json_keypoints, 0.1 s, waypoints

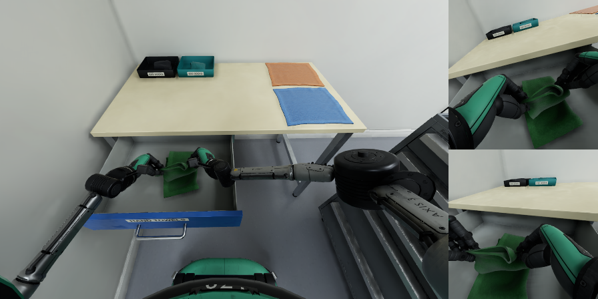R 512 141 742, 11 67 -74, 99 1 15, 0, tips 13 39 124, 22 52 126, 2 52 126, -13 47 122, -28 49 109. L 470 249 755, 21 -38 -90, -97 -21 -14, 0, tips 14 -37 125, 22 -52 126, 4 -52 128, -12 -47 122, -28 -49 109. Base. Head 0 44. Camera 132 0 1297, 63 0 -77, 0 -100 0
{"right": {"points": [499.1, 61.0, 830.4, 501.9, 140.9, 740.3, 521.7, 141.1, 743.4], "thumb": [13.4, 39.4, 124.2], "index": [22.0, 51.7, 126.1], "middle": [2.5, 52.2, 126.0], "ring": [-12.7, 47.3, 121.7], "little": [-27.7, 48.8, 109.2]}, "left": {"points": [444.7, 294.0, 862.9, 460.4, 246.8, 753.3, 480.1, 251.1, 756.1], "thumb": [14.4, -37.0, 125.0], "index": [21.8, -52.4, 126.2], "middle": [3.9, -52.2, 128.1], "ring": [-12.3, -47.4, 121.9], "little": [-28.0, -49.2, 108.7]}, "base": [0.0, 0.0, 0.000], "head": [0.002, 0.768]}

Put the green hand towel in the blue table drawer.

{"right": {"points": [484.0, 58.2, 817.3, 487.0, 135.8, 725.3, 506.7, 136.2, 728.5], "thumb": [20.7, 79.9, 100.5], "index": [18.0, 25.9, 113.0], "middle": [4.6, 40.5, 119.4], "ring": [-12.5, 47.0, 121.1], "little": [-27.7, 49.5, 109.2]}, "left": {"points": [428.5, 292.1, 844.5, 440.6, 246.8, 733.6, 460.0, 251.0, 735.8], "thumb": [21.3, -81.2, 99.7], "index": [18.4, -27.5, 113.7], "middle": [5.3, -34.7, 118.1], "ring": [-12.2, -47.7, 121.8], "little": [-27.9, -49.1, 108.7]}, "base": [-0.1, 0.0, 0.000], "head": [-0.015, 0.766]}
